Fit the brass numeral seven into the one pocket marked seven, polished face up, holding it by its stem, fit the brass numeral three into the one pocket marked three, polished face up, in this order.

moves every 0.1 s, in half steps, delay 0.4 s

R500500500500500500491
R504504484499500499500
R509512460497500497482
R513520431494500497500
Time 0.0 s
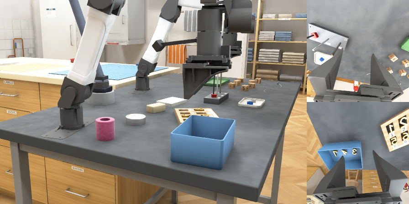C514 R525544432497600502530499595075 L570545573499600499530501595075

R513530402493500496481
R512534384493500496500
R512534376493498496487
R512540378493498496500
R507554388492498497500
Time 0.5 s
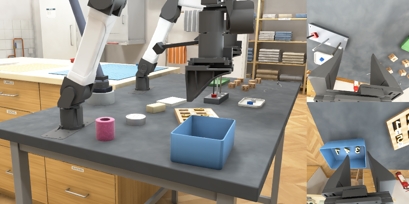C514 R526546426498600500530500595037 L570545573499600499530501595075

R499572417
R489588452499500501500
R483586480501500504500
R480574494
R486552497
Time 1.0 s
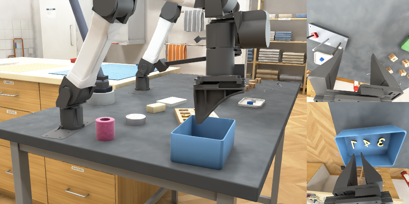C514 R527554403501600496530504595016 L570545573499600499530501595075

hold
hold
hold
R499524496504500501500
R503532494506502500500
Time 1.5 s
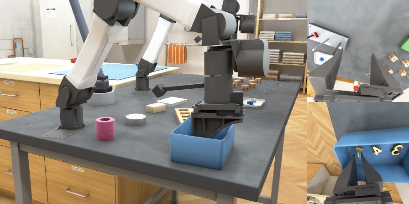C514 R526567399501600495530504595016 L570545573499600499530501595075

R504530496
hold
hold
hold
R500508497501500499484
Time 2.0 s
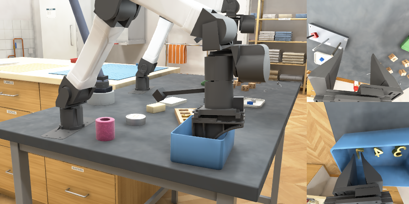C514 R526569399501600497531502595016 L570545573499600499530501595075

hold
hold
hold
hold
hold
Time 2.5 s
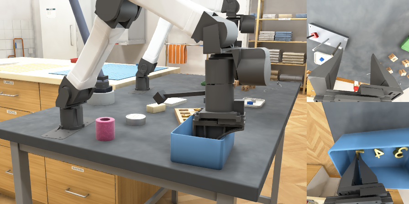C514 R527570399502600497531502595004 L570545573499600499530501595075

R500476497500500497500
R503442497499498496500
R507402504500490492500
R516378516500482489500
R520390548501476484500
R521420586504470484500
R522452619506468486500
R515476634510468490500
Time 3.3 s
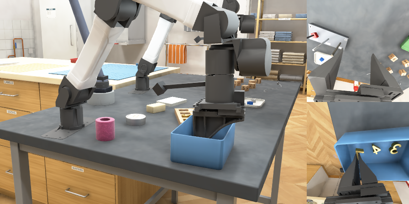C514 R527563400502600499528500596003 L570545573499600499530501595075

R512488637510470493500
R514494636510470493500
R515494634509470492500
R515492634509470492500
R515494632509470492500
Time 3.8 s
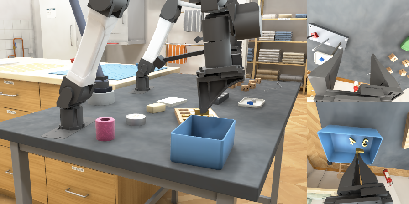C514 R531550419511599504507495600003 L570545573499600499530501595075

R518498632509470492500
R517512627510472496500
R515524626510474499500
R514534619511474500500
R511544613510476501500
